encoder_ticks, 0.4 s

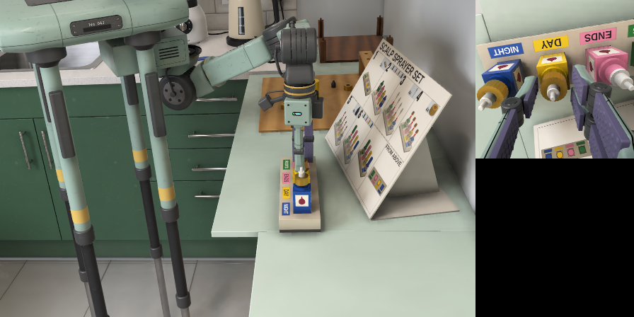R joints 44 116 87 71 -114 -101 -81, 298 -573 1015, 0 0 -100, 60 80 0, 37. Torso joints 603. Base. Camera -245 -1577 1585, 33 83 -44, 91 -40 -7
2545,3364,3034,2861,754,900,1125,37,603,0,0,2048

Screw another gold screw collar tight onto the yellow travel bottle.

2545,3372,3045,2862,744,909,555,0,604,0,0,2048
